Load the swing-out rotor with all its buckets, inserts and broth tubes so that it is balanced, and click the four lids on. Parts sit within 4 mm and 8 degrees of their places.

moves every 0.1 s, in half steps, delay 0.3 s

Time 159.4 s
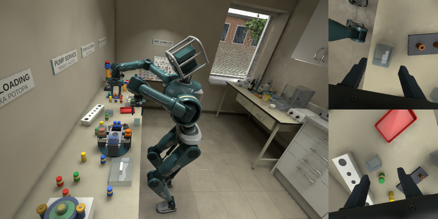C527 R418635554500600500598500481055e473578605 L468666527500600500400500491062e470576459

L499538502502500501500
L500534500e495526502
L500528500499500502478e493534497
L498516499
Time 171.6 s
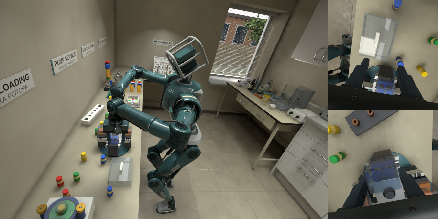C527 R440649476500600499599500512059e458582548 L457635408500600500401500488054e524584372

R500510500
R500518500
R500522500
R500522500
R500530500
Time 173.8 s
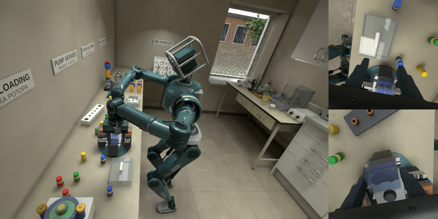C527 R440651476500600499599500512067e458583548 L457635408500600500401500488054e524584372

R500470500
R500446500
R499426502e510458502
R501416512
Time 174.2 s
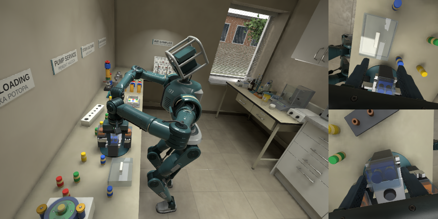C527 R440648476500600499599500512067e458581548 L457635408500600500401500488054e524584372

R503414526
R504430548
R506456571
R509478588501500498500
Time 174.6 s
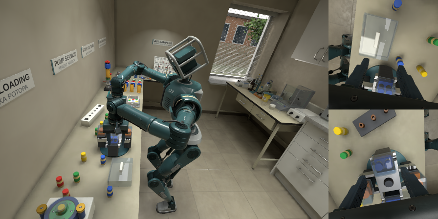C527 R440630479500600499599500512067e461572552 L457635407500600500401500488054e524584372

R511492594
R511500589
R510502582
R508502568
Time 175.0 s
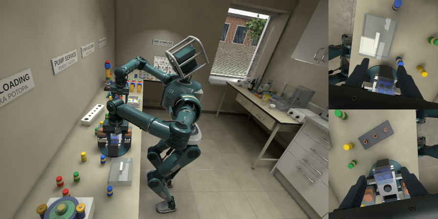C527 R442623497500600499599500512067e462568570 L457635408500600500401500488054e524584372

R504500548
R501500525e509496522
R500500509
hold
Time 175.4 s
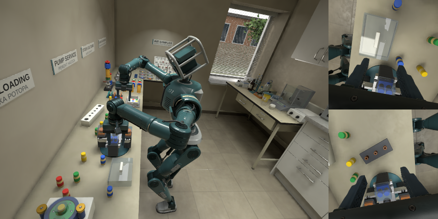C527 R443623512500600499599500512067e465569584 L457635408500600500401500488054e524584372

hold
L516496485
L535492468
L555488451
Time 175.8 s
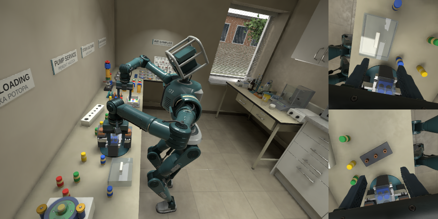C527 R444623513500600499599500512067e466569585 L457635408500600500401500488054e524584372

L564488440
L568488437
L563486442
L547490456
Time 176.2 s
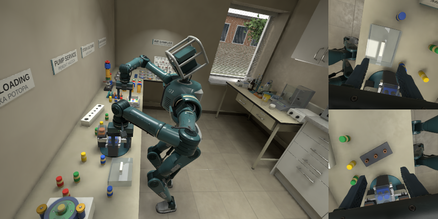C527 R444623513500600499599500512067e466569585 L466633399500600500401500488054e532588370

L529494472
L512498488
L504498497
hold
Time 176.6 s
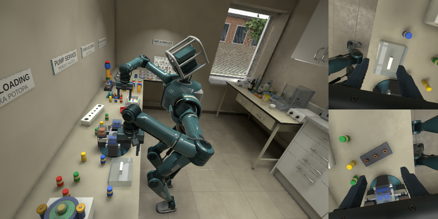C527 R444623513500600499599500512067e466569585 L478631387500600500401500488054e548598368

L500500500
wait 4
L501502498
hold
L500500500
hold
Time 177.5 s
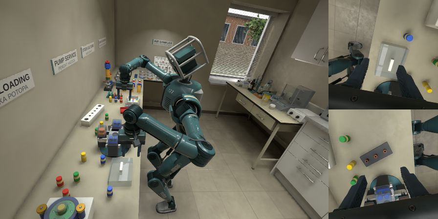C527 R444623513500600499599500512067e466569585 L479630387500600500401500488054e549598368

hold
hold
hold
hold
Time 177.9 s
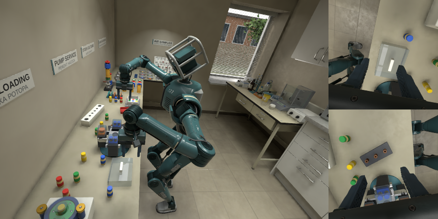C527 R444623513500600499599500512067e466569585 L479631387500600500401500488054e549598368

hold
hold
hold
hold
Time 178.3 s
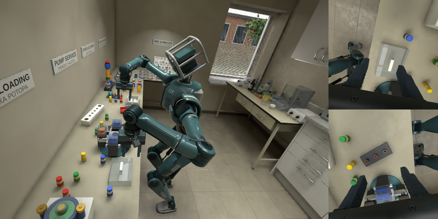C527 R444623513500600499599500512067e466569585 L479631387500600500401500488054e549598368

done
